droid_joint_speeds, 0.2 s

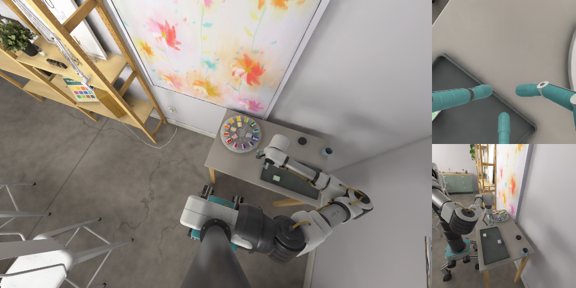R joints 57 54 -84 130 61 -87 68, 415 -178 54, 0 0 -100, 99 13 0, 35, tips 0 -24 199, 21 12 199, -21 12 199. Torso joints 429. Base. Camera 36 9 1128, 34 12 -93, 31 -95 0

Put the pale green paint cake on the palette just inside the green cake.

[-0.06, 0.63, -0.17, 0.34, -0.14, 0.32, -0.70, 0.80, 0.000, 0.000, 0.000, 0.000, 0.000, 0.000, 0.000, 0.000, 0.000, 0.005, 0.000, 0.000, 0.00]
